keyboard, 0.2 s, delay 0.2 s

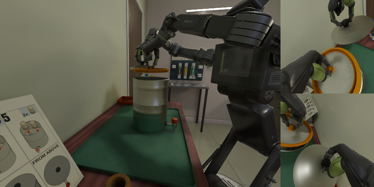R 15 -22 897, 0 100 0, -86 0 -51, 29, tips 16 24 124, 23 66 125, 7 69 125, -10 43 56, -22 41 51. L 56 11 686, 0 100 1, 90 0 -44, 4, tips 15 -33 125, 18 -60 126, 7 -45 63, -10 -43 55, -22 -42 51. Base. Camera 359, 0 23 97, 100 -1 0

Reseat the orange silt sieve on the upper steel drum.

R> x15 L> x4
